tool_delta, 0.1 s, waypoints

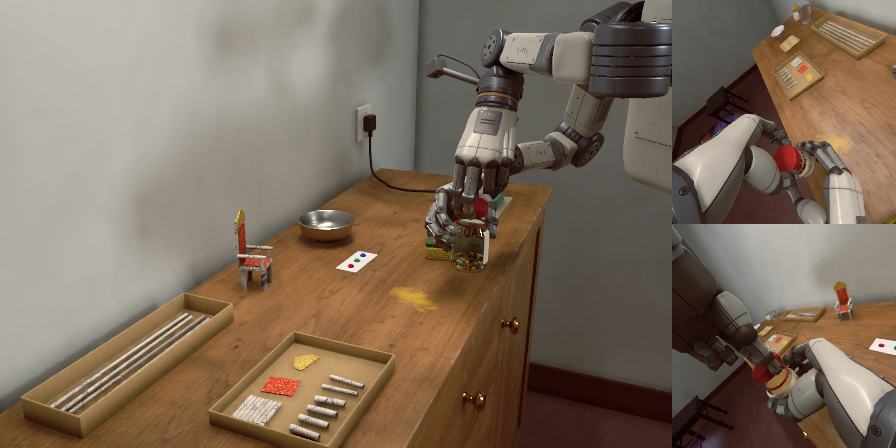R 198 351 937, 8 38 -92, -100 -2 -9, 45, tips 15 16 124, 21 74 126, 4 77 125, -12 75 122, -28 72 109. L 194 304 934, 1 99 16, 40 -15 90, 36, tips 15 -21 124, 24 -70 125, 7 -74 125, -10 -43 56, -22 -42 51. Camera 468, 0 34 94, 100 1 0

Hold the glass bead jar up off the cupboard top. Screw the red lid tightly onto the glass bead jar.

R500500500499500500486t503541487i499474493m500488497r501493498l500500500 L500501506515496480485t504462485i497518495m499521493r499500500l500500500
